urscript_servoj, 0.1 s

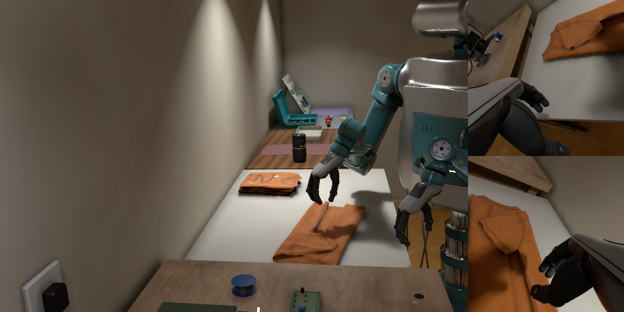R joints 16 21 -28 135 -1 -103 42, 410 -179 92, 0 0 -100, 99 -16 0, 24, tips 16 27 124, 21 66 125, 4 66 125. L joints 29 30 -53 135 14 -107 61, 346 116 68, -17 0 -99, -98 2 17, 70, tips 15 -5 124, 21 -89 125, 4 -89 125. Torso joints 312. Base. Camera 1268 955 609, -43 -87 -25, -89 46 -7
servoj([0.2819, 0.3704, -0.4967, 2.3475, -0.0195, -1.8045, 0.7295]) # right
rq_move(192) # right
set_thumb([0.016, 0.027, 0.124]) # right
set_index([0.021, 0.066, 0.125]) # right
set_middle([0.004, 0.066, 0.125]) # right
servoj([0.5051, 0.5188, -0.9171, 2.3635, 0.2490, -1.8678, 1.0576]) # left
rq_move(70) # left
set_thumb([0.015, -0.005, 0.124]) # left
set_index([0.021, -0.089, 0.125]) # left
set_middle([0.004, -0.089, 0.125]) # left
set_torso([0.312])
set_base([0.000, 0.000, 0.0000])

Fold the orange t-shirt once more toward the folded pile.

servoj([0.2821, 0.3698, -0.4970, 2.3471, -0.0196, -1.8034, 0.7298]) # right
rq_move(191) # right
set_thumb([0.016, 0.028, 0.124]) # right
servoj([0.5054, 0.5196, -0.9164, 2.3625, 0.2502, -1.8676, 1.0568]) # left
set_base([-0.003, -0.010, 0.0397])
